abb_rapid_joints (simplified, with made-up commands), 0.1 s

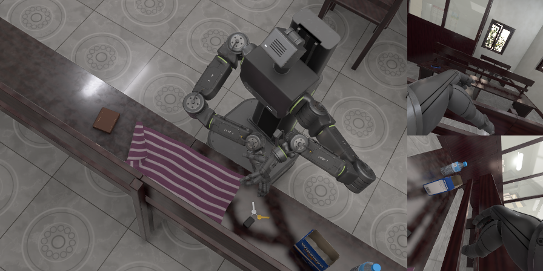R joints 72 -6 -85 103 29 -63 16, 392 263 326, 55 17 -82, 1 98 21, 48, tips 13 9 105, 18 70 106, 3 70 105, -10 71 102, -23 72 92. L joints 119 76 -80 133 64 -67 127, 478 214 619, 61 -67 -43, -76 -64 -8, 81, tips 13 10 103, 18 -89 104, 3 -89 105, -11 -90 102, -24 -88 86. Torso joints 513. Camera 1048 469 2161, -32 -26 -91, -74 67 7
T_ROB_R: MoveAbsJ [72.5,-6.2,-84.6,102.8,28.8,-62.6,16.3], v10, fine, tool0;
T_ROB_R: g_MoveTo 48.4;
T_ROB_R: Set_thumb [12.8,9.0,104.8];
T_ROB_R: Set_index [17.7,69.9,105.5];
T_ROB_R: Set_middle [3.4,70.0,105.3];
T_ROB_R: Set_ring [-10.5,70.5,102.3];
T_ROB_R: Set_little [-22.7,72.5,91.7];
T_ROB_L: MoveAbsJ [119.3,75.7,-79.7,133.3,64.1,-67.5,127.0], v10, fine, tool0;
T_ROB_L: g_MoveTo 80.6;
T_ROB_L: Set_thumb [12.6,10.3,103.3];
T_ROB_L: Set_index [17.8,-89.0,104.3];
T_ROB_L: Set_middle [3.3,-89.5,105.3];
T_ROB_L: Set_ring [-10.6,-90.1,102.1];
T_ROB_L: Set_little [-23.7,-87.9,85.8];
Set_torso [513.0];

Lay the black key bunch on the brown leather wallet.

T_ROB_R: MoveAbsJ [76.5,-13.6,-89.3,92.9,31.1,-57.1,17.3], v400, fine, tool0;
T_ROB_R: g_MoveTo 48.2;
T_ROB_R: Set_thumb [12.9,8.7,104.8];
T_ROB_R: Set_index [17.6,70.3,104.7];
T_ROB_R: Set_middle [3.4,69.8,105.4];
T_ROB_R: Set_ring [-10.5,70.3,102.3];
T_ROB_R: Set_little [-22.7,72.3,91.8];
T_ROB_L: MoveAbsJ [119.3,75.6,-79.7,133.4,64.1,-67.4,127.1], v10, fine, tool0;
